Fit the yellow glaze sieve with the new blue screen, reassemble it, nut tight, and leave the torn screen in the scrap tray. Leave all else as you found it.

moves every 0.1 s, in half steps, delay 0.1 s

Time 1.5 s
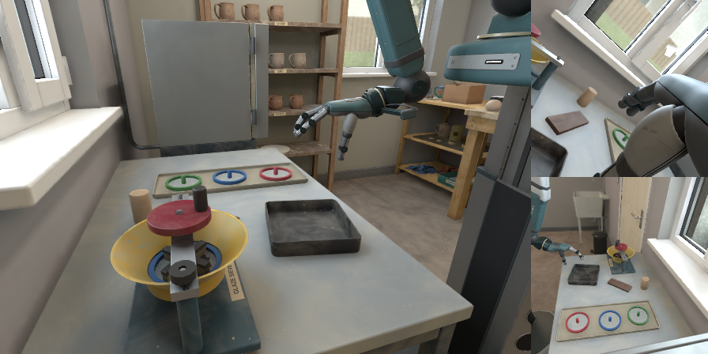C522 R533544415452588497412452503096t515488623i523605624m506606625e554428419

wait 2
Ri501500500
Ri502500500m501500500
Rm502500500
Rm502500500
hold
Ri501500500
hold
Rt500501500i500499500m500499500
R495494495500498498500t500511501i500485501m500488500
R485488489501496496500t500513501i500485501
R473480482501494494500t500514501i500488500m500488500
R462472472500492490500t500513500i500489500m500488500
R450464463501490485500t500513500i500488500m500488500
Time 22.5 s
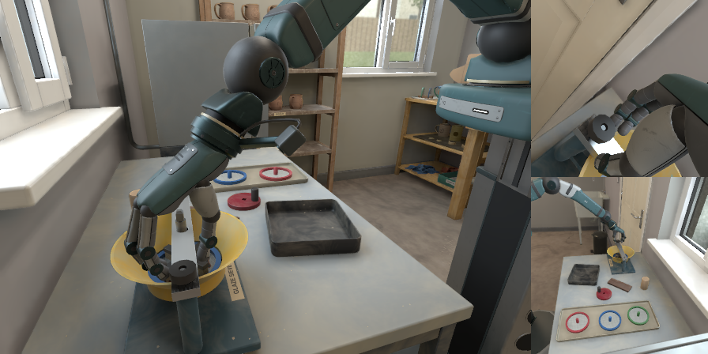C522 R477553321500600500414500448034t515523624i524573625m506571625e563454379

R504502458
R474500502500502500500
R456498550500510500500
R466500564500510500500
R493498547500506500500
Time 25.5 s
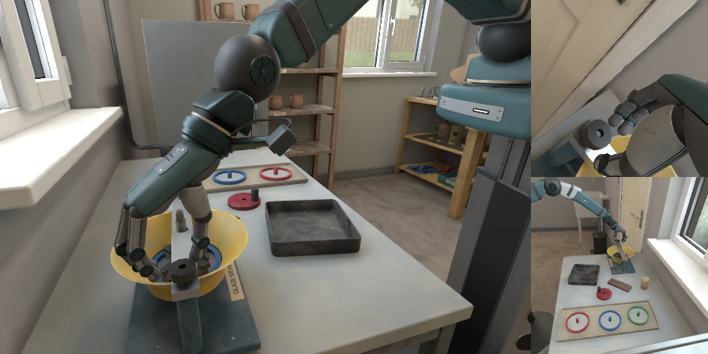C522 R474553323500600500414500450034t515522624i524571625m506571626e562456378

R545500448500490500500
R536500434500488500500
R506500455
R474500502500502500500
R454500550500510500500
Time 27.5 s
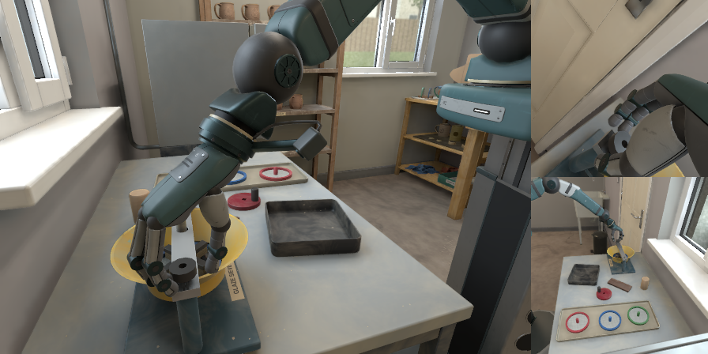C522 R480553316500600500416500446034t515523624i524571625m506572626e565454376

R483498516
hold
hold
hold
hold
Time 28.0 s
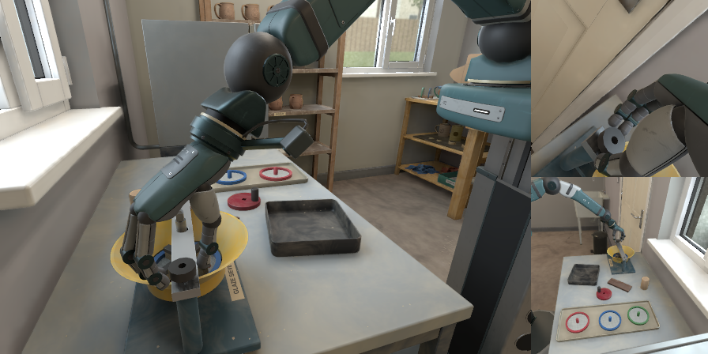C522 R477553318500600500415500447034t515523624i524571625m506571626e564455377

R506500480500496500500
R508498465
R487498505500502500500
R466500555500510500500
R480500560500510500500
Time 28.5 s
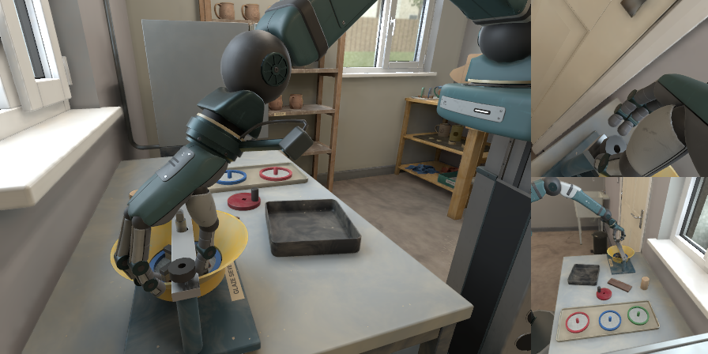C522 R476553318500600500415500447035t515521625i524571625m506571626e564456376

R509500529500504500500
R539500472500494500500
R548500433500488500500
R521500443500490500500
R488500476
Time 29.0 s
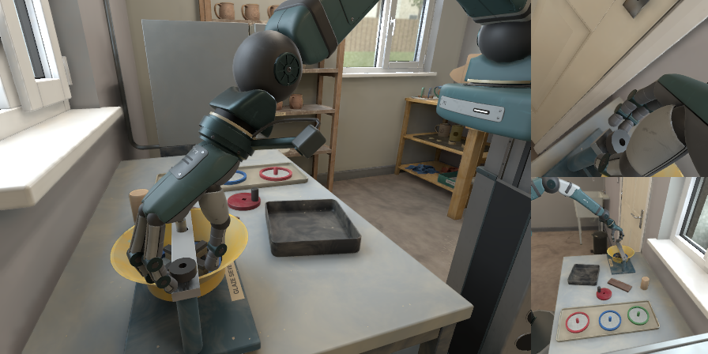C522 R481553315500600500416500445034t515523624i524572625m506572626e565453376

R463500525500506500500
R457500562500512500500
R479500559500510500500
R509500529
R537500475500494500500
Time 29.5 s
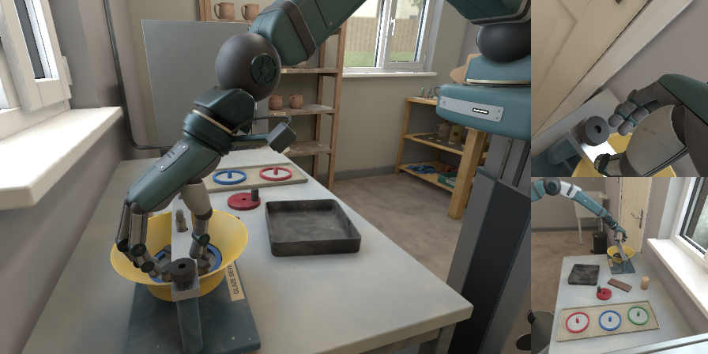C522 R474553323500600500413500450034t515522624i524571625m506571626e562455379

R545498438500488500500
R516500465
R486500510500502500500
R478498522
hold
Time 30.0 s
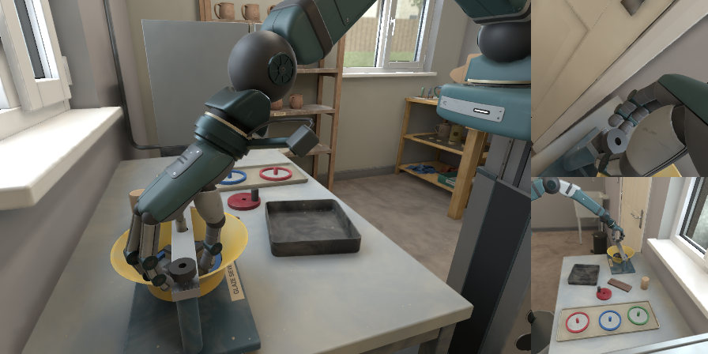C522 R478553319500600500415500447034t515523624i524571625m506571626e564454377

hold
hold
R499500502
hold
R503500489
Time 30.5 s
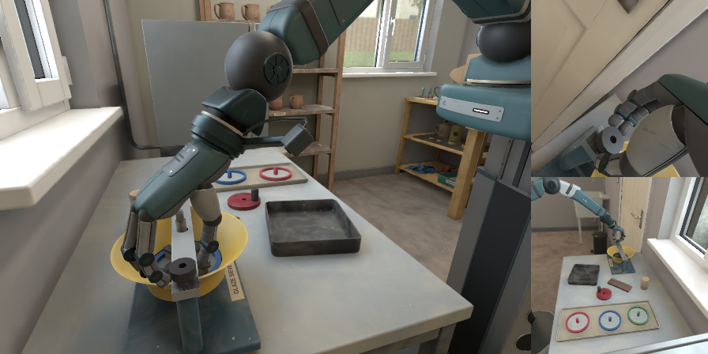C522 R477553319500600500415500447034t515523624i524571625m506571626e564454377

R509500467500496500500
R498500484500498500500
R472498536500506500500
R470498563500510500500
R495498547500506500500t500501500
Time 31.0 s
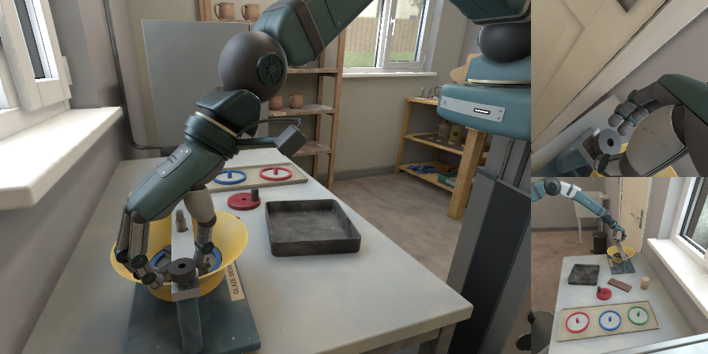C522 R474553320500600500414500449034t515522624i524571625m506571626e563456377

R527500500500498500500
R547500448500490500500
R536500434500488500500
R504502458i500498500
R474500502500502498500
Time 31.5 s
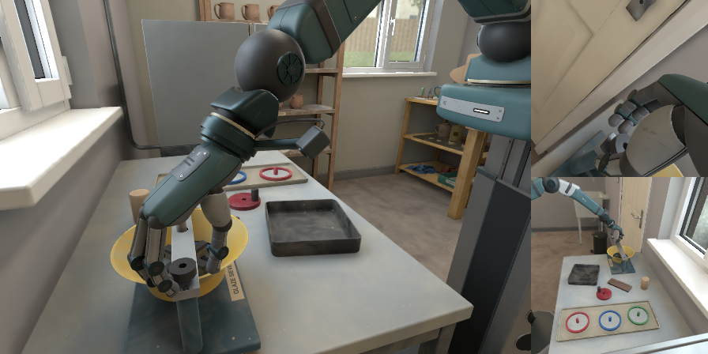C522 R481553314500600500417500445034t515523624i524571625m506572626e565453376

R456500550500510498500
R466500564500512500500
R495498547
R525498500500498500500
R545498448500490500500
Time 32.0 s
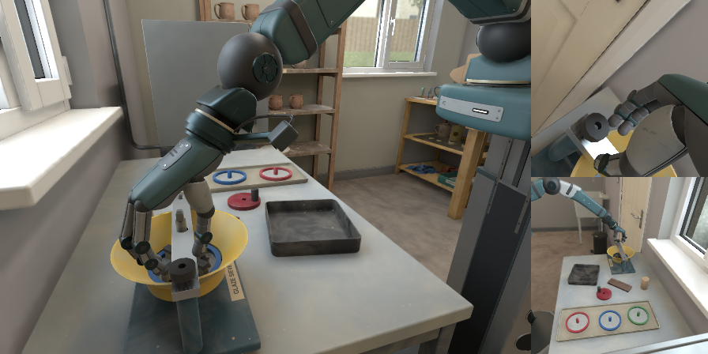C522 R475553324500600500413500450034t515522625i524571625m506571626e563454379

R532500445500490500500
R498502490500498500500
R478500520500504500500
hold
R497500503
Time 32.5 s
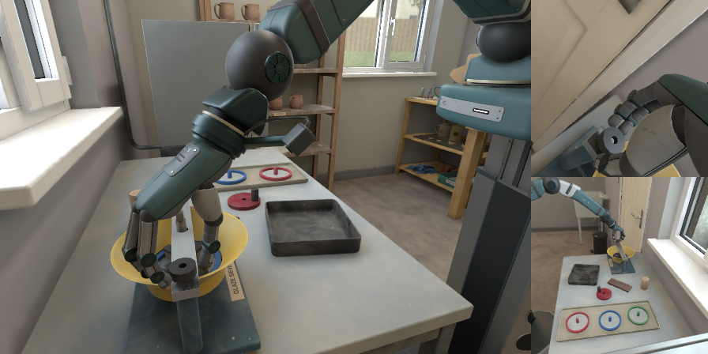C522 R477552319500600500415500447034t515522625i524571625m506571626e564454377

hold
hold
Rt500505500i500495500m500494500
hold
Rt500505500i500495500m500494500
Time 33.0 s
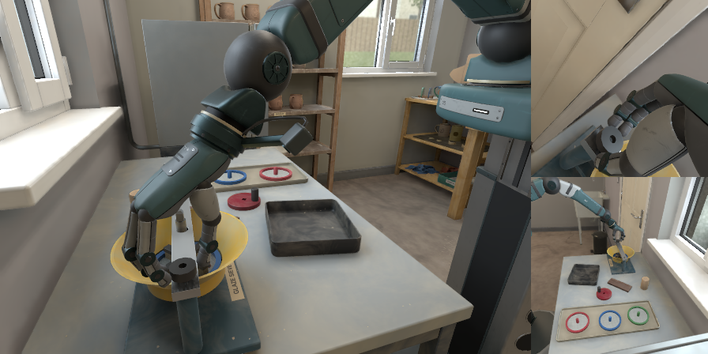C522 R477553319500600500415500447029t515525625i524569625m506568626e564455377

Rt500505500i500495500m500494500
Rt500501500i500499500m500499500
Rt500506498i499497499m500498498
Rt501510497i499495498m500496497
Rt501512496i499494498m500494497
R500496500t501511497
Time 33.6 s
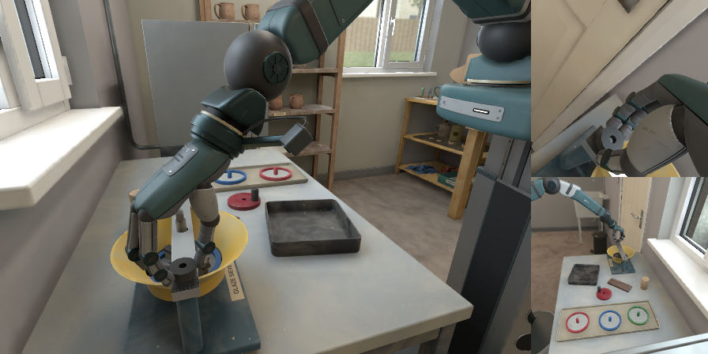C522 R477553319500600500415500447023t515528624i524566625m507565625e564455377

R500494500t501511497
R500488500i499494499
R500482502
R500480502
R500482500
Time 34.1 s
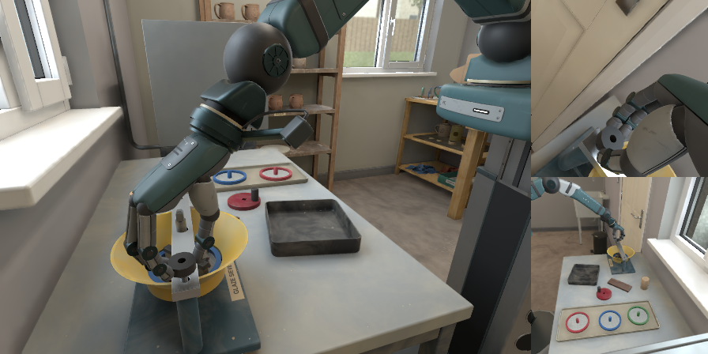C522 R477550319500600500415500447022t515528624i524566626m507564625e564453377

R500488500
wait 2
R500500500
hold
R501500498
hold
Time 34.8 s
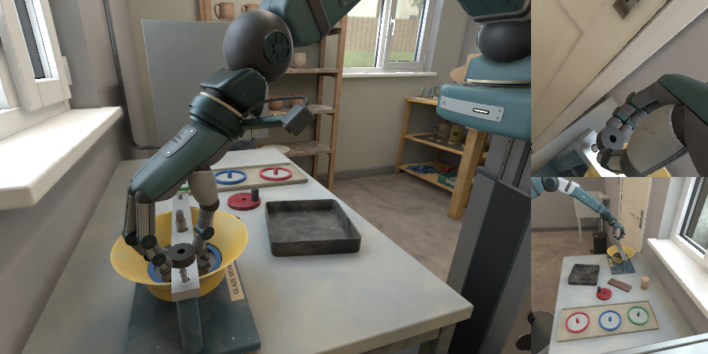C522 R477548319500600500415500447022t515528624i524566626m507564625e565452378

hold
hold
R502492501
R507484504
R517484510
R528488516
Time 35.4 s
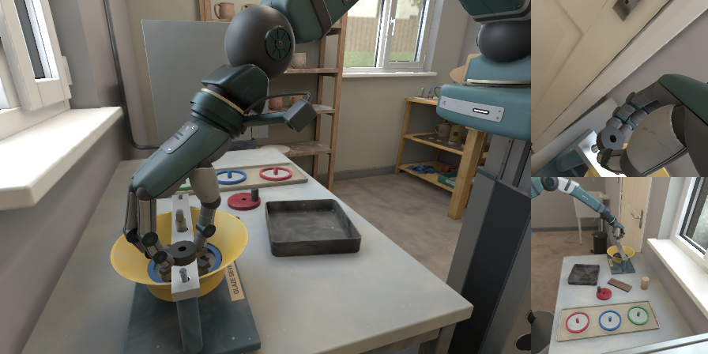C522 R478546319500600500415500447022t515528624i524566626m507564625e566450378

R542498523
R553508531
R565518538
R574528542
R581538544
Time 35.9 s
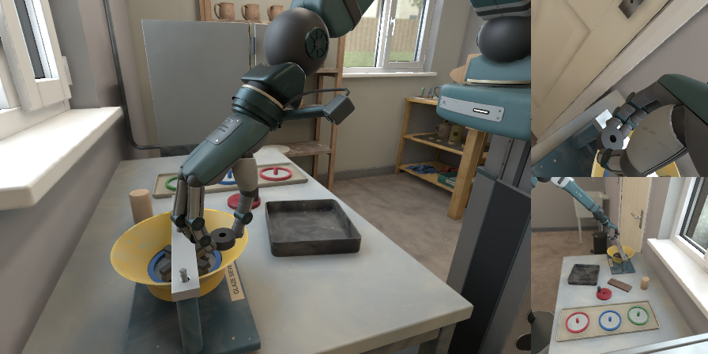C522 R490547326500600500415500447022t515528624i524566626m507564625e571439381

R583546546
R581550546502498500500
R579554545
R576560543
R574564542
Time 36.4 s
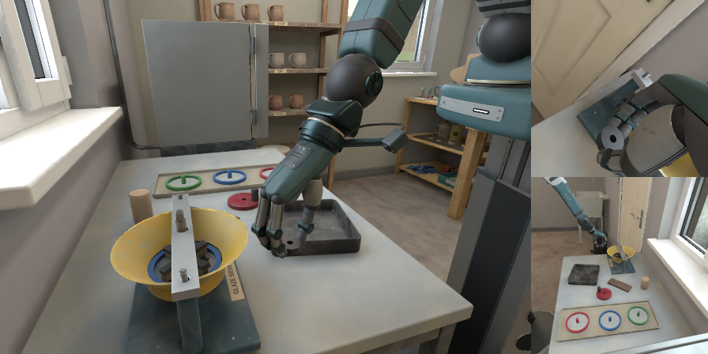C522 R511559338500600500416500446022t515528624i524566626m507564625e575433383

R566564536
R555562530
R541556523501500498500i499493498m499495499
R527550516
R514542509
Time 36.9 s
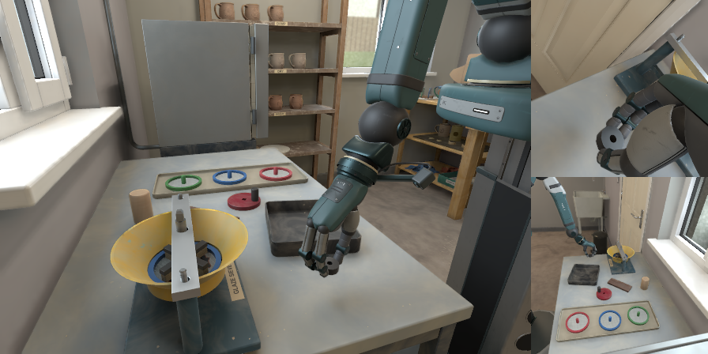C522 R527576348500600500416500446022t515528624i524566626m507564625e571439380

R507536504
R502526501
R500516500
R500508500
hold
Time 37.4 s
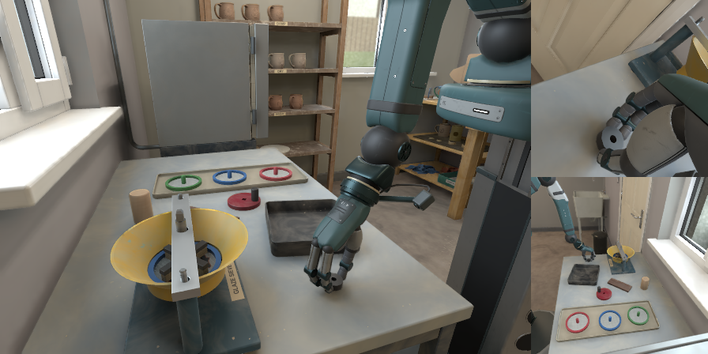C522 R530584349501600500416501446022t515528624i524566625m506564625e568446378

hold
Rt500508498i500495498m500497499
R500498500t500503500i500498500m500499500
R500496500t500499500i500501500m500501500
R500496500t500497500i499503500m500503500
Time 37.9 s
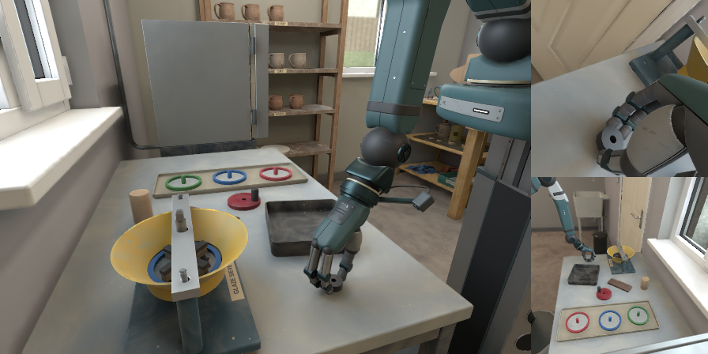C522 R530585349501600500416501446023t515527624i524566626m506565626e568446378

R500490502t500495500i500505500m500505500
R500480502t500491500i500509500m500510500
R498464500t500494500i500507500
R494448499
R481434498498502500500i500501500
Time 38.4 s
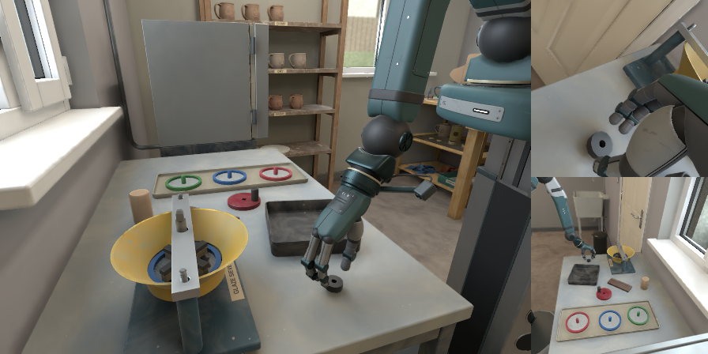C522 R529579349501600500416501446041t515519624i524575625m506575626e570442379

R469424499498506500500
R451420500498508499500
R434420497498510499500
R423428498498512499500
R415436498498512499500
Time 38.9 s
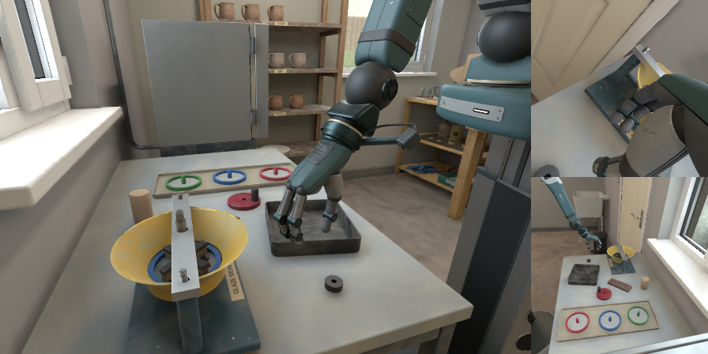C522 R517558348501600498412500452042t515519624i524576625m506576626e576429387

R409442499498512499500
R405446498496514499500
R403454499496514499500
R403462499496512499500
R405470498496512501500
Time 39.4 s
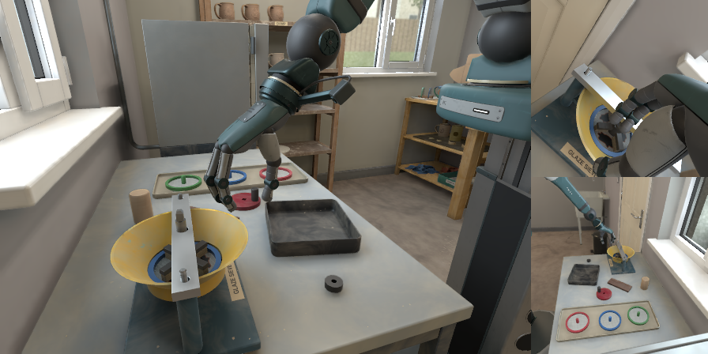C522 R492544347503600495407501463042t515519624i524576625m506576626e574429391

R409476499496510501500
R421488498498508500500
R436498501498508500500
R457508500498506500500
R475512500
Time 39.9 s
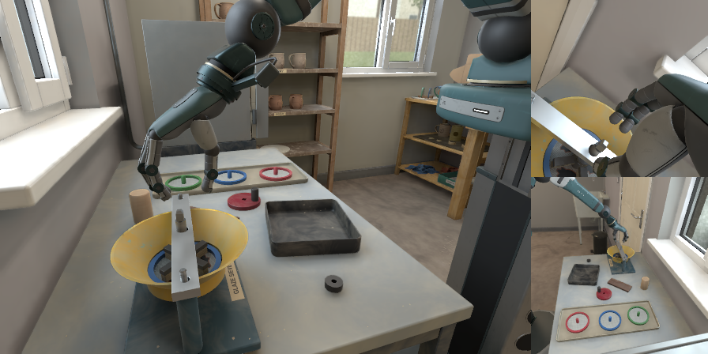C522 R471540346503600492404501471042t515519624i524576625m506576626e565439391

R490510500
hold
hold
hold
R500510502
R499522502498502500500
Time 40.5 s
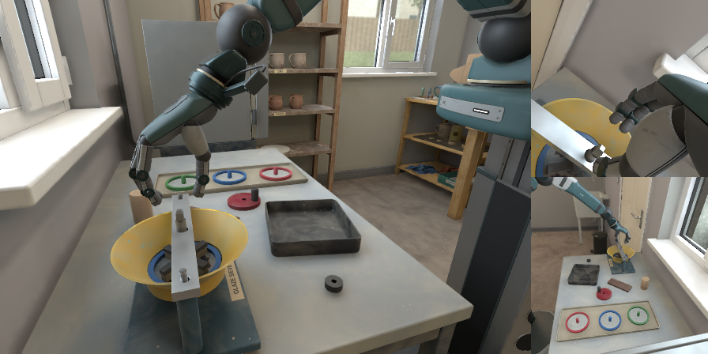C522 R469542346503600492404500472042t515519624i524576625m506576626e563443390

R499538502
R498548500
R500550500
R500542500
R500532500
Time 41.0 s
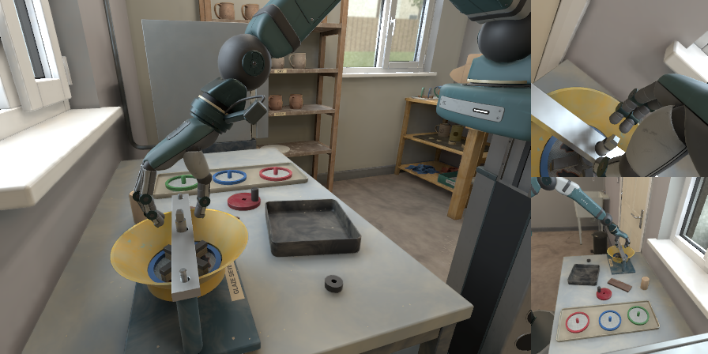C522 R469552346503600492404500473042t515519624i524576625m506576626e561448389

R502522501
R500512500
R500504500
hold
hold
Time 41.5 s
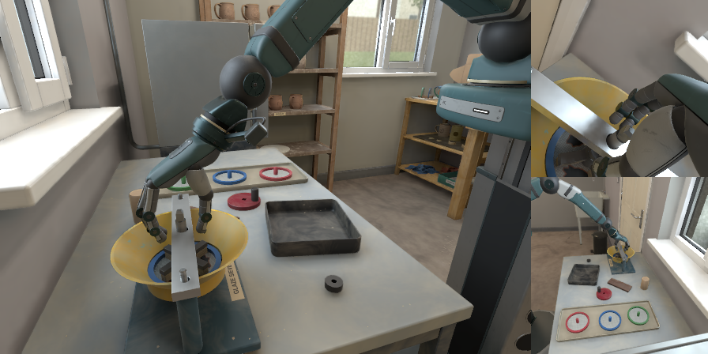C522 R469557346503600491404500473042t515519624i524576625m506576626e559452389

Rt500505500i500495500m500495500
hold
Rt500505500i500495500m500495500
Rt500504500i500495500m500494500
Rt500503500i500495500m500495500
Rt500504500i500495500m500494500
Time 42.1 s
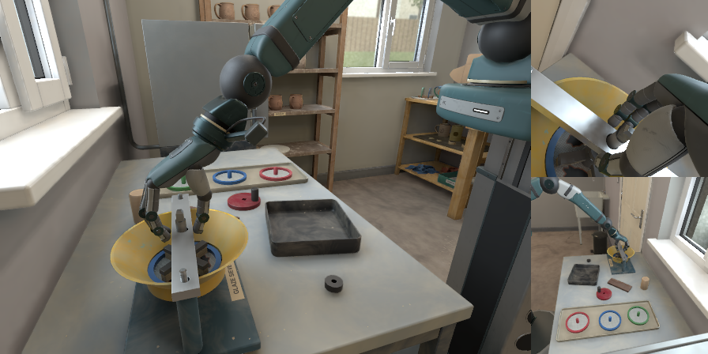C522 R469557346502600491404500473030t515524624i524569626m506569626e559452389

Rt500501500i500499500m500499500
Rt501512497i499495498m500494497
Rt502524492i499489496m500489494
Rt503532488i498485495m500485493
R500494500
R500486502i498484496m499484494
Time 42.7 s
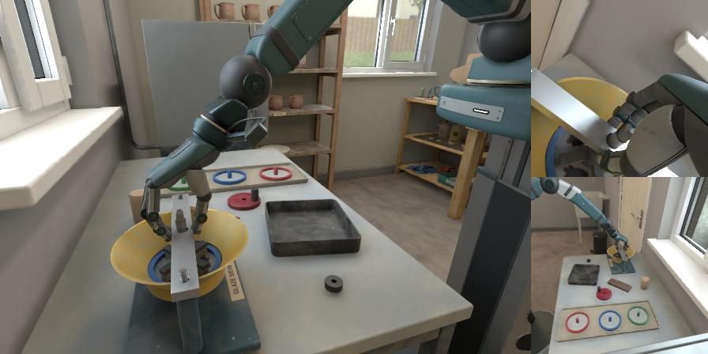C522 R469557346503600492404500473025t515527624i524566625m507566625e559452389

R500474502
R500462500i498484495
R502448500
R504442499
R516444496500498500500
